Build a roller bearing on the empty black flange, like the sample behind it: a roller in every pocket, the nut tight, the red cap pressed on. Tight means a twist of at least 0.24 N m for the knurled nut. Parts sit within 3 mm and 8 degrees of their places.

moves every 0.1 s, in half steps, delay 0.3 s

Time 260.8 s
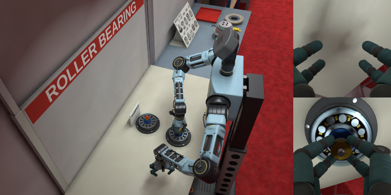C546 R533858509500600501581499558018t519481631i519515631m481514631r481484631e541778581 L502856433500600500599500512059t519538620i519462620m481462620r481538620e549764385

R501500504501634502500t500514495i500479490m500478489r500521491
R501500504501634502500i500481490r500520491e528534503
R501498504501634502500t499511495
R501498504501632502500
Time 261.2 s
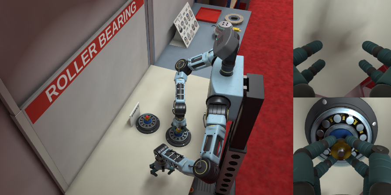C546 R533858509501600500599499486012t519484630i519512630m481512630r481486630e546784582 L502856432500600500599500512059t519538620i519462620m481462620r481538620e549764385

R503498505501632502500
R503498505501632502500
R503498505501634502500
R503498505500634500500
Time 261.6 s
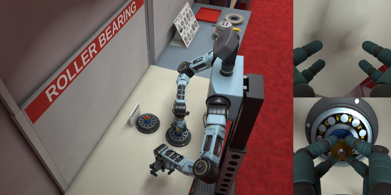C546 R533858509500600501568500426010t519486629i519512630m481511630r481487630e551790582 L502856432500600500599500512059t519538620i519462620m481462620r481538620e549764385

R503498505498634501500
R505498505501632502500
R505498505501632502500
R505498503501632502500e540532481
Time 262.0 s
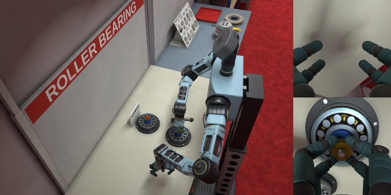C546 R533858509500600501487501401010t519486629i519512630m481511630r481487630e557797581 L502856432500600500599500512059t519538620i519462620m481462620r481538620e549764385

R505498503500634500500
R505498503500634500500
R505498503500634500500
R505498503501632502500
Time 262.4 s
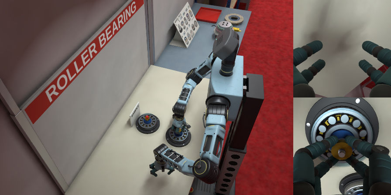C546 R533859509500600501421500439010t519486629i519512630m481511630r481487630e565803579 L502856432500600500599500512059t519538620i519462620m481462620r481538620e549764385

R505498503501632502500
R505498503501632502500e550524462
R504498501501632502500
R504498501501634502500
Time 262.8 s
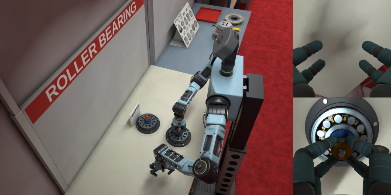C546 R533859509500600500401500513010t519486629i519512630m481511630r481487630e573809574 L502856433500600500599500512059t519538620i519462620m481462620r481538620e549764385

R504498501501634502500
R504498501501634502500e551512449
R504498501501632502500
R504498501501632502500
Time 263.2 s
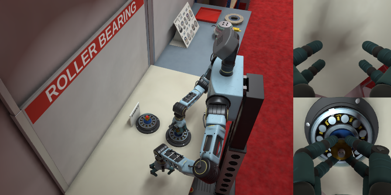C546 R533859509500600501439500579010t519486629i519512630m481511630r481487630e582813567 L502856433500600500599500512059t519538620i519462620m481462620r481538620e549764385

R504498501501626502500e545502445
R502498501501590502500
hold
hold
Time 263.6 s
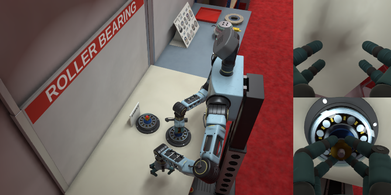C546 R533859509501600500512500599010t519486629i519512629m481511630r481487630e591814558 L502856433500600500599500512059t519538620i519462620m481462620r481538620e549764385

hold
hold
R502498501500494500500i500482491m500482490r500518491
R502498501500486500500t499506498i500488495m500488494r500512494
